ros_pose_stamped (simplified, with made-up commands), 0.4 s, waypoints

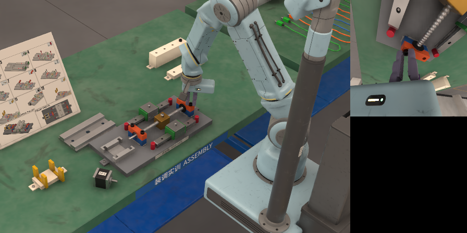R 430 31 78, 0 0 -100, 76 65 1, 10. Base. Camera -554 1141 1217, 53 -56 -63, -70 -71 4
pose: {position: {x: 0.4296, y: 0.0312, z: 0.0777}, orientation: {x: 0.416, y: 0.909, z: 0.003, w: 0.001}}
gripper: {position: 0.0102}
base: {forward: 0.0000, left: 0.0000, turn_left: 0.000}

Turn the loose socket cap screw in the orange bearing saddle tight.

pose: {position: {x: 0.4325, y: 0.0285, z: 0.0756}, orientation: {x: 0.672, y: 0.740, z: 0.004, w: -0.001}}
gripper: {position: 0.0000}
base: {forward: 0.0000, left: -0.0002, turn_left: 0.000}
